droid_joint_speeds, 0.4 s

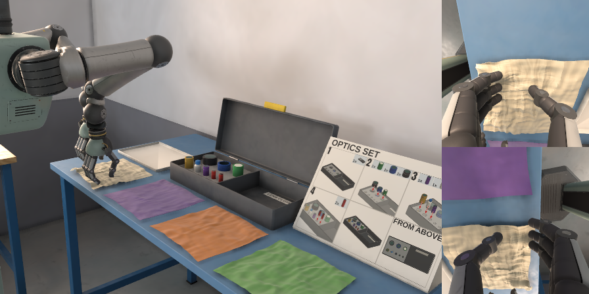R joints 100 9 -122 129 -62 -14 29, 329 -47 47, 7 0 -100, -100 7 -7, 44, tips 0 -32 145, 23 31 147, 0 30 147, -23 31 147. L joints 101 30 -123 124 -61 -7 -5, 392 137 55, 0 -1 -100, 100 -8 0, 45, tips 0 32 145, 23 -31 146, 0 -31 147, -23 -31 147. Torso joints 792. Base. Camera -426 -1441 647, 66 69 -30, 73 -69 2

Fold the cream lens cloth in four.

[-0.01, -0.06, 0.10, -0.16, 0.01, 0.24, -0.06, 0.64, 0.000, 0.000, 0.000, 0.000, 0.000, 0.000, 0.000, 0.000, 0.000, 0.000, 0.000, 0.000, 0.06, 0.06, -0.04, 0.29, -0.01, -0.10, 0.18, 0.64, 0.000, 0.000, 0.000, 0.000, 0.000, 0.000, 0.000, 0.000, 0.000, 0.000, 0.000, 0.000, 0.006, 0.000, 0.000, 0.000]
